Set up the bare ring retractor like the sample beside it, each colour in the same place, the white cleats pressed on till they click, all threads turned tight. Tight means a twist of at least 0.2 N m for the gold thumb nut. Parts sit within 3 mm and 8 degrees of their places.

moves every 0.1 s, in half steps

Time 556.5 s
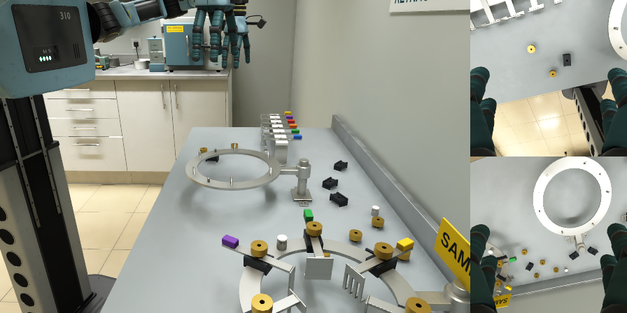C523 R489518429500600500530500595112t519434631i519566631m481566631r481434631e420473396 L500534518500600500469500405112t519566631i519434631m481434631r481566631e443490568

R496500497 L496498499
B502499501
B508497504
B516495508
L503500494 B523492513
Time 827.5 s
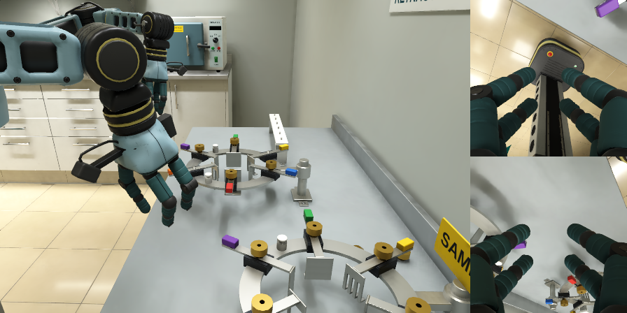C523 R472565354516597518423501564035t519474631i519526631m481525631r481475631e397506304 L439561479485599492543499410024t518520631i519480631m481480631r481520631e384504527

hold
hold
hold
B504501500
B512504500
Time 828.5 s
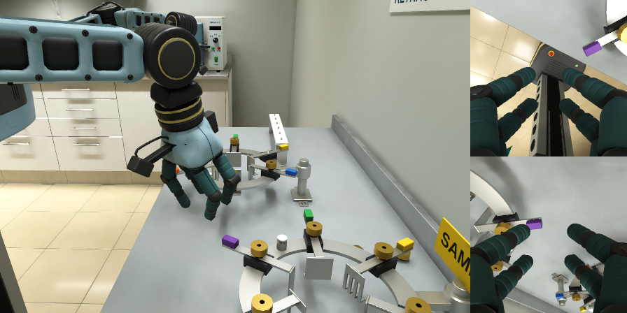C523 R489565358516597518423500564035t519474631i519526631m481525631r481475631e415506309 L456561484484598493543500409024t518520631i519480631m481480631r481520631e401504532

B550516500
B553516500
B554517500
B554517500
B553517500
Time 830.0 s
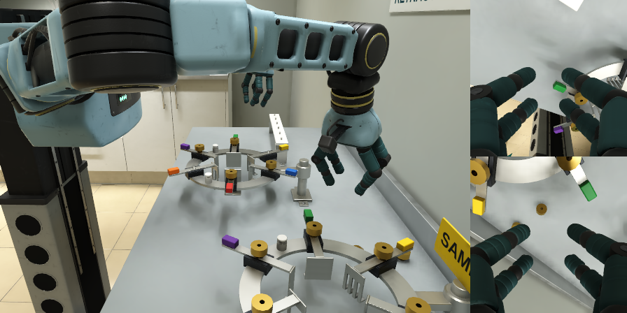C523 R547565375516597518423501564035t519474631i519526631m481525631r481475631e472506325 L514561501484598493543500409024t518520631i519480631m481480631r481520631e459504549

hold
hold
hold
hold
hold
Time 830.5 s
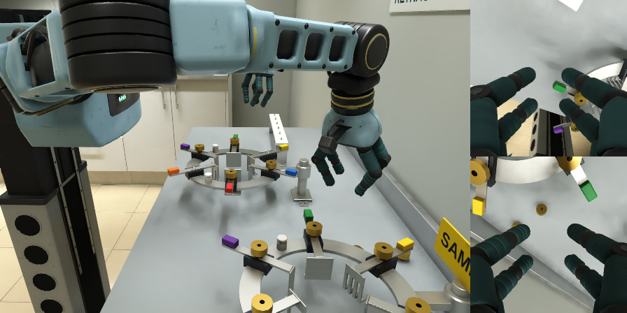C523 R547565375516597518423500564035t519474631i519526631m481525631r481475631e472506325 L514561501484598493542500409024t518520631i519480631m481480631r481520631e459504548

R498506500498482502500t500499500i500501500m500501500r500499500
R502514502495460503500
R508526503494428503500
R509530505490404503500m500501500r500499500
R507534505488388502500
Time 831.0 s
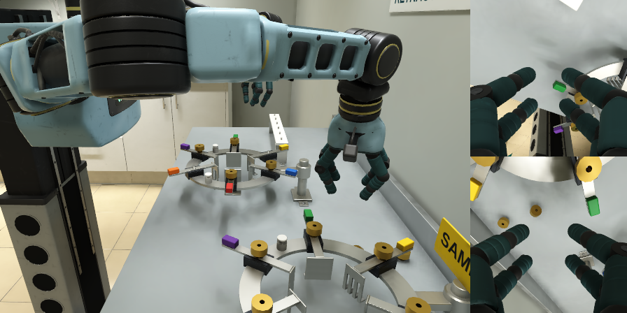C523 R548569375507598519405501532037t519474631i519527631m481526631r481474631e476509329 L514561501484598493543500409024t518520631i519480631m481480631r481520631e459504548

R505532507486380500500
R505530505486378498500
R505528505486376496500
R505528505487376492500e525512538
R503528505487376490500e518508529
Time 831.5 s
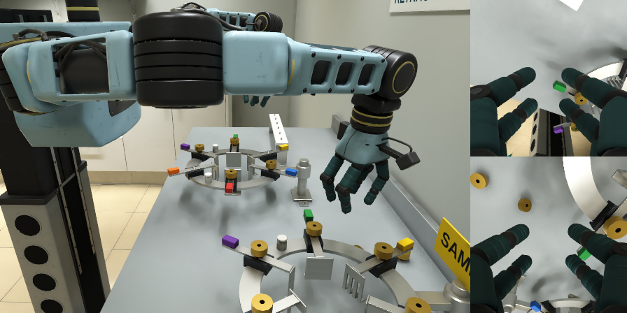C523 R550576376495599509417500444037t519473631i519527631m481526631r481474631e483513338 L514561501484598493543500409024t518520631i519480631m481480631r481520631e459504548

R503528505489376488500e511506520
R503528505492376487500
R504530503496376485500
R504530503498376486500
R504534503500376484500
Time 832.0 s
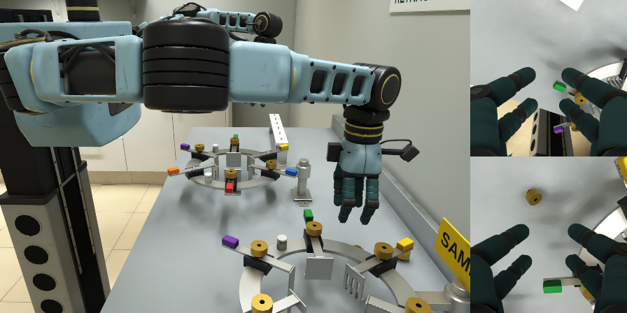C523 R551582377501600500497500400037t519473631i519527631m481526631r481474631e484515340 L514561501484598493543500409024t518520631i519480631m481480631r481520631e459504548

R505540505502382486500
R511560506504406488500
R515580508503436492500
R515584508503466496500
R511572508
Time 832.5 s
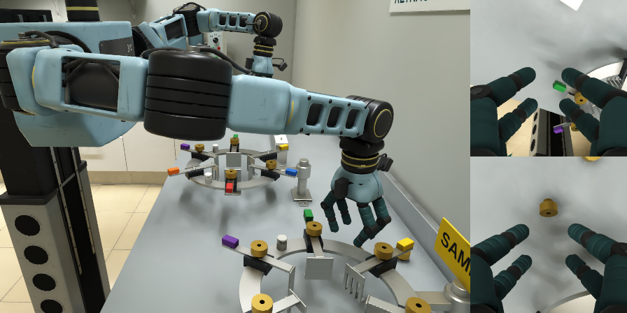C523 R554596379507600505558500418037t519473631i519527631m481526631r481474631e485523340 L514561501484598493543500409024t518520631i519480631m481480631r481520631e459504548

R505544505
hold
R498504500500500498500
hold
hold
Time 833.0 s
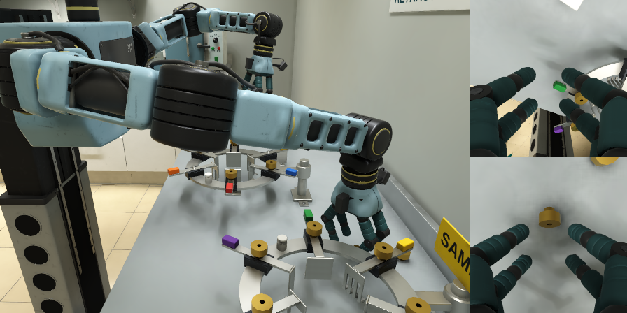C523 R555602380507600505559500419037t519473631i519527631m481526631r481474631e486526342 L514561501484598493543500409024t518520631i519480631m481480631r481520631e459504548

R498508498
R501518496500498500500
R500528498
R500532500
R500530500
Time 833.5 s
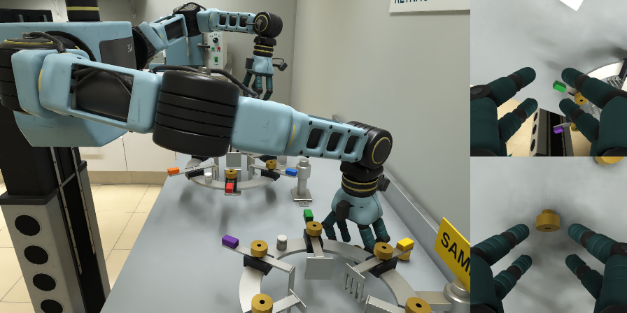C523 R556606379507600505560500420037t519473631i519527631m481526631r481474631e486528344 L514561501484598493543500409024t518520631i519480631m481480631r481520631e459504548

R500526500t500506500i500493500m500494500r500506500
R498518500t500512500i500487500m500488500r500512500
R498512500t500507500i500493500m500493500r500507500
Rt500507498i500489497m500489497r500511497
Rt500513494i500479490m500480491r500520491
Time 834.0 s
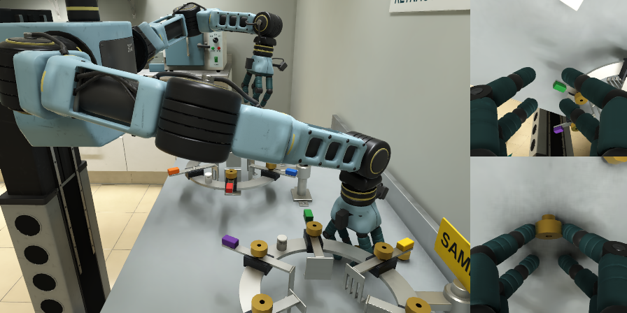C523 R556610380507600505560500420022t519481631i519519632m481517631r481483631e487530345 L514561501484598493543500409024t518520631i519480631m481480631r481520631e459504548

Rt500521490i500468482m500470484r500530484
Rt500521490i500467482
Rt500523490i500466482m500480489r500519489
R496496499t500522490i500466481
R493478505
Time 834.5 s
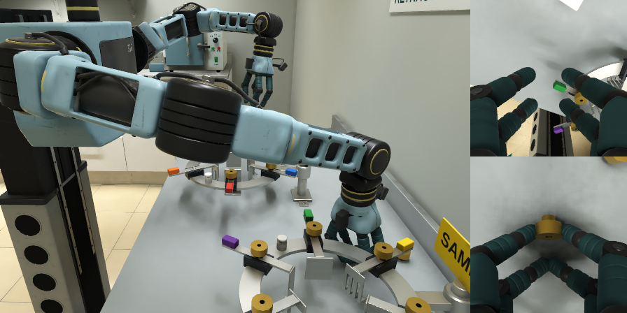C523 R556610380507600505560500420018t519483630i519518631m481505626r481495626e487531345 L514561501484598493543500409024t518520631i519480631m481480631r481520631e459504548

R490456515500506502500m500481488
R480430540497528508500
R471412563494556515500e519450535
R464400584491582523500
R463396594492600531500
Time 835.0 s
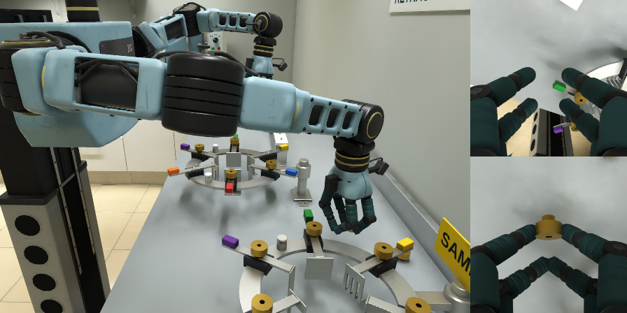C523 R552596389501600501536501407018t519483630i519518631m481505627r481494626e488522348 L514561501484598493543500409024t518520631i519480631m481480631r481520631e459504548

R462400596497612536500
R462404596503618539500
R461414593509620538500
R459422593515620536500
R456434595522620533500
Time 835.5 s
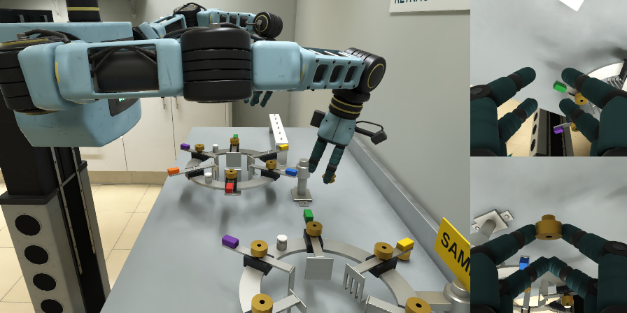C523 R544576410479597514451501413018t519483630i519518631m481505627r481494626e491516360 L514561501484598493542500409024t518520631i519480631m481480631r481520631e459504548

R454446599528620530500
R451460604533620525500e482488439
R448474610536620517500e477488430
R445492618539620509500e478482440
R441506621540616504500e482464467
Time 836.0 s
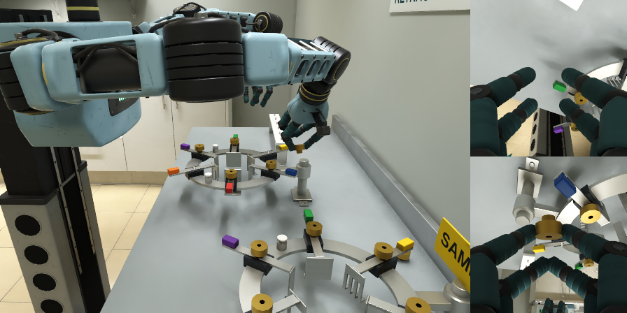C523 R534569434494586550401502486018t519483630i519518631m481505627r481494626e488513348 L514561501484598492543500409024t518520631i519480631m481480631r481520631e459504548

R444512611536598499500e491444505
R448514596531576496500e498426542
R454516582525560495500e503430567
R460522571519546497500e510470562
R465524562515536496500
